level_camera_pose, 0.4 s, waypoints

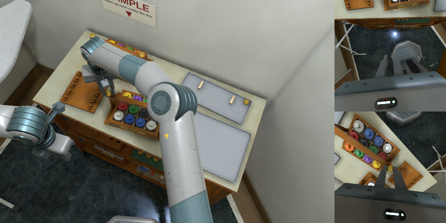R -203 934 528, -1 100 0, -98 -1 -19, 24. L -302 840 238, 0 100 0, 96 0 -29, 17. Base. Camera 1087, 3 90 43, 100 -3 0
R449734382499600500402499481024 L424710310500600500596500471017 B500500500

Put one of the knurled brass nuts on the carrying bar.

R450734382500600500430500571000
